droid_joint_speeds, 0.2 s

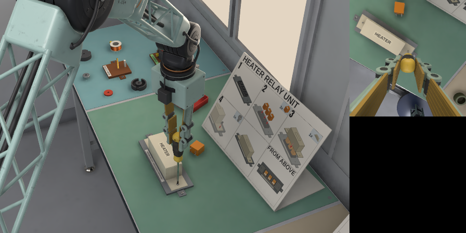R joints 50 41 94 0 46 14, 554 -635 202, -1 0 -100, -90 -43 0, 32. Torso joints 151. Base. Camera -397 -238 1206, 69 -28 -67, -38 -93 0

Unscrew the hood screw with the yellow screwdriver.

[0.00, -0.01, 0.02, 0.02, -0.02, -1.53, 1.00, 0.000, 0.000, 0.000, 0.00]
